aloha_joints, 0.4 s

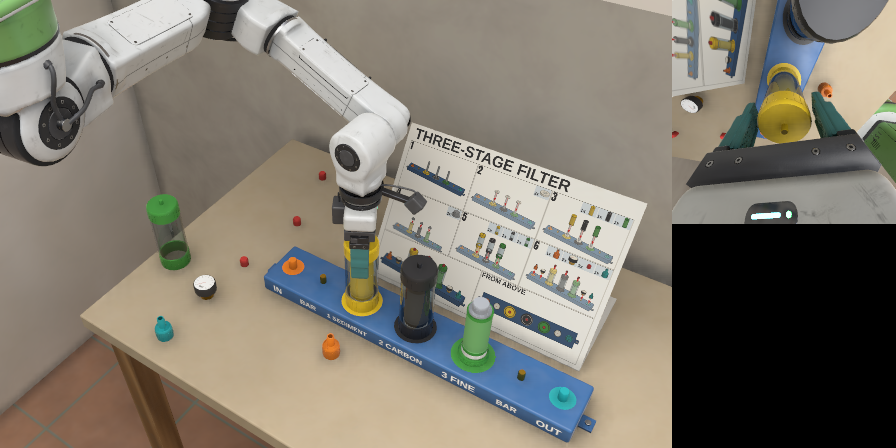R joints -1 91 115 100 -86 -66 148, 621 -317 154, 0 0 -100, -93 -37 0, 74. Torso joints 506. Base. Camera -144 -689 1002, 65 35 -68, 45 -89 -3
[-0.014, 1.586, 2.003, 1.754, -1.506, -1.146, 2.587, 0.79, 0.506, 0.000, 0.000, 0.000]

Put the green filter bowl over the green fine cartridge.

[-0.017, 1.592, 1.997, 1.758, -1.513, -1.151, 2.599, 0.79, 0.506, 0.000, 0.000, 0.000]
